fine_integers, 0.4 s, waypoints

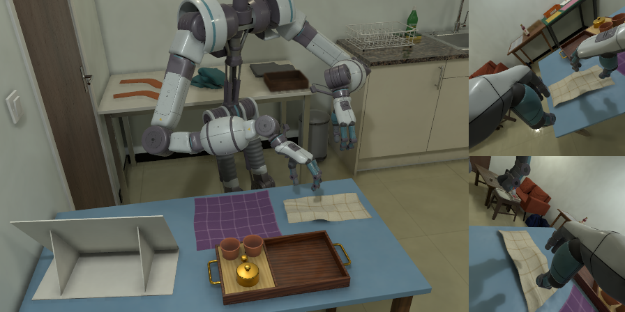R 581 -148 106, 26 3 -97, 96 13 26, 72, tips 21 12 153, 30 104 155, 6 104 154. L 571 47 203, 0 0 -100, -91 42 0, 45, tips 21 -25 153, 30 -90 155, 6 -91 154. Base. Camera 1432 -1080 944, -70 51 -50, 60 80 -4
58130,-14811,10650,19388,22186,2859,7167,2112,1182,15330,2974,10371,15463,566,10407,15434,57125,4724,20250,-16836,26462,2,4501,2142,-2526,15320,2967,-9050,15463,552,-9084,15421,0,0,0

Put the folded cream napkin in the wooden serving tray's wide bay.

61933,-12719,10190,14182,27410,1645,7154,2120,1156,15328,2971,10391,15463,568,10426,15437,57228,4817,20243,-16857,26498,72,4549,2107,-2508,15322,2961,-9052,15522,549,-9085,15417,-1,6,1
